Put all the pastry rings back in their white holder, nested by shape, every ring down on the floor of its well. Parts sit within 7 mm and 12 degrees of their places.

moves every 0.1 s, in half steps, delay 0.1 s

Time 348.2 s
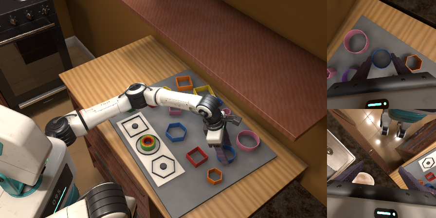C549 R477687299500600500521500598128e410648278 L560746403536593490473500404069e476709446

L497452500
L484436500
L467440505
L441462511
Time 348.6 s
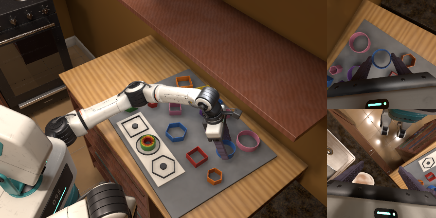C549 R477687298500600500521500598128e410648278 L557734403536593490473500404070e475704446

L418486515
L404500517500500500506
L398502516
L395502516e450506559
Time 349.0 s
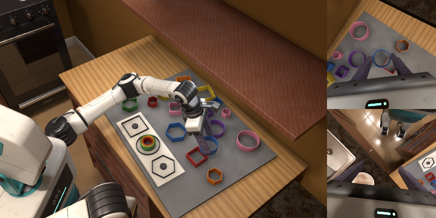C549 R477687299500600500521500598128e410648278 L537732407537592491473501404069e466706461

L395502516e448506556
L395502516e450508549
L395502516e450508543
L395502516e449506539
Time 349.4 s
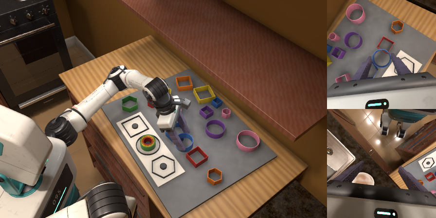C549 R477687299500600500521500598128e410648278 L514732411537592490473501404069e454708472

L397502518
L401500517
L408502516
L427504510
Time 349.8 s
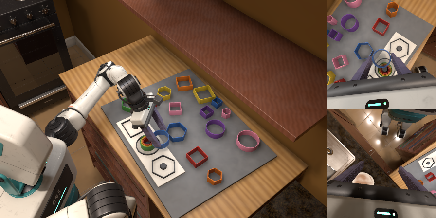C549 R477687299500600500521500598128e410648278 L492732415537592490473501404069e443710480

L448508507
L471506504
hold
hold
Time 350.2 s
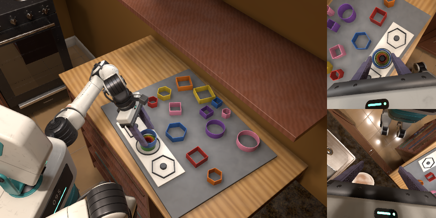C549 R477687299500600500521500598128e410648278 L485733416536593490473500404069e439711482

hold
L500498500
L500498500499500498500
L500510500
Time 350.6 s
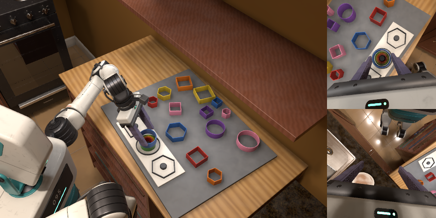C549 R477687299500600500521500598128e410648278 L485733416536593490473500404069e439711482

L500524500
L500532500
L500534500500500500510
L500524500500500500508
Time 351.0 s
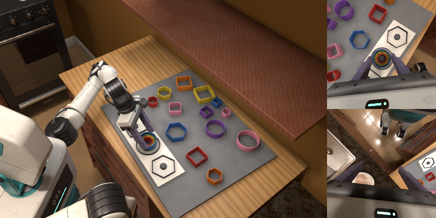C549 R477687299500600500521500598128e410648278 L485739416537592490473500404069e435713483

L500510500
L500502500
hold
hold
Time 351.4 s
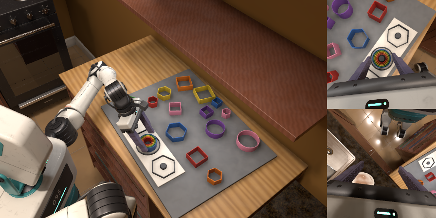C549 R477687299500600500521500598128e410648278 L485741416537592490473500404077e435714484

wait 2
L524482506500500500510
L549468514
L572478520
L592494524500500500500
